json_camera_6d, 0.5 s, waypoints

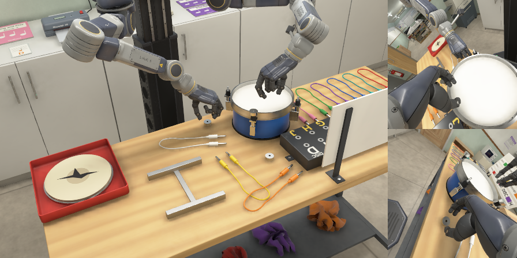R 47 -49 1429, 6 80 60, 98 -15 11, 36, tips 14 21 124, 24 72 125, 7 72 125, -10 40 66, -22 39 60. L 252 -121 1307, 5 79 61, 98 -17 14, 36, tips 15 -21 124, 24 -72 125, 6 -72 125, -10 -41 65, -22 -40 59. Base. Camera 866, -6 -80 -60
{"right": {"position": [0.047, -0.049, 1.429], "rotation": [-0.176, -0.579, 0.796, 0.982, -0.154, 0.105], "gripper": 0.036, "thumb": [0.014, 0.021, 0.124], "index": [0.024, 0.072, 0.125], "middle": [0.007, 0.072, 0.125], "ring": [-0.010, 0.040, 0.066], "little": [-0.022, 0.039, 0.060]}, "left": {"position": [0.252, -0.121, 1.307], "rotation": [-0.211, -0.587, 0.782, 0.976, -0.170, 0.135], "gripper": 0.036, "thumb": [0.015, -0.021, 0.124], "index": [0.024, -0.072, 0.125], "middle": [0.006, -0.072, 0.125], "ring": [-0.010, -0.041, 0.065], "little": [-0.022, -0.040, 0.059]}, "base": [0.000, 0.000, 0.000]}

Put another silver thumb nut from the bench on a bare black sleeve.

{"right": {"position": [0.047, -0.049, 1.428], "rotation": [-0.176, -0.579, 0.796, 0.982, -0.154, 0.105], "gripper": 0.036, "thumb": [0.015, 0.021, 0.124], "index": [0.024, 0.072, 0.125], "middle": [0.007, 0.072, 0.125], "ring": [-0.010, 0.040, 0.066], "little": [-0.022, 0.039, 0.060]}, "left": {"position": [0.240, -0.001, 1.247], "rotation": [-0.699, -0.402, 0.591, 0.713, -0.454, 0.535], "gripper": 0.036, "thumb": [0.015, -0.021, 0.124], "index": [0.024, -0.072, 0.125], "middle": [0.006, -0.073, 0.125], "ring": [-0.010, -0.041, 0.065], "little": [-0.022, -0.040, 0.059]}, "base": [0.000, 0.000, 0.000]}
